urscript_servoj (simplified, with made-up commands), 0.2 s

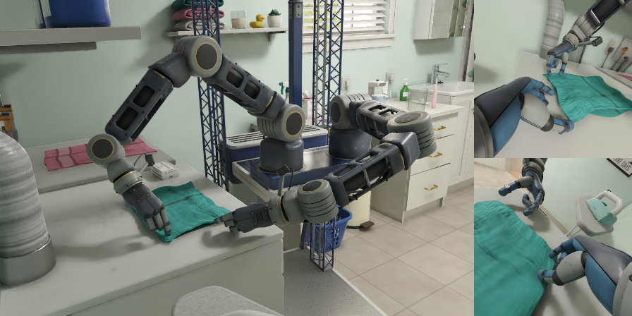R joints 74 48 0 85 40 69 -109, 435 -574 18, -8 25 -97, 95 31 0, 18, tips 13 18 105, 12 61 106, 5 36 62, -8 34 56. L joints -10 87 72 79 -3 36 -19, 460 -415 24, -88 -24 -42, -25 97 -2, 41, tips 13 -3 104, 12 -75 105, 6 -37 62, -9 -33 55. Torso joints 483. Camera 1203 -679 427, -89 34 -31, 38 93 -5
right: servoj([1.2954, 0.8312, 0.0043, 1.4904, 0.6902, 1.2042, -1.9050])
right: rq_move(198)
right: set_thumb([0.013, 0.018, 0.105])
right: set_index([0.012, 0.061, 0.106])
right: set_middle([0.005, 0.036, 0.062])
right: set_ring([-0.008, 0.034, 0.056])
left: servoj([-0.1719, 1.5186, 1.2573, 1.3747, -0.0450, 0.6328, -0.3387])
left: rq_move(126)
left: set_thumb([0.013, -0.003, 0.104])
left: set_index([0.012, -0.075, 0.105])
left: set_middle([0.006, -0.037, 0.062])
left: set_ring([-0.009, -0.033, 0.055])
set_torso([0.483])

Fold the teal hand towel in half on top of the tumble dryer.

right: servoj([1.2952, 0.8338, 0.0042, 1.4924, 0.6902, 1.1995, -1.9072])
right: rq_move(186)
right: set_thumb([0.012, 0.015, 0.105])
right: set_index([0.012, 0.063, 0.106])
right: set_middle([0.005, 0.037, 0.062])
right: set_ring([-0.008, 0.033, 0.056])
left: servoj([-0.1523, 1.5495, 1.2818, 1.3635, -0.0563, 0.6701, -0.3932])
left: set_middle([0.006, -0.037, 0.063])
left: set_ring([-0.009, -0.034, 0.055])
